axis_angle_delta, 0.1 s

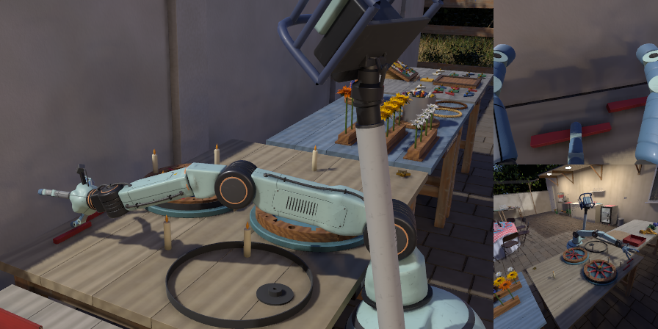R 884 139 111, 95 -18 -26, -29 -83 -48, 142, tips 0 -80 146, 70 40 147, -70 41 146. Base. Camera -299 1152 753, 46 -82 -34, -87 -49 1

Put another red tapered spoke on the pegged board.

position: 0.7 0.7 -0.9; rotation: -0.04 -0.95 0.30 0.3; thumb: 0.0 0.0 0.0; index: 0.0 0.1 -0.1; middle: 0.0 0.0 0.0
base: 0.0 0.0 0.0
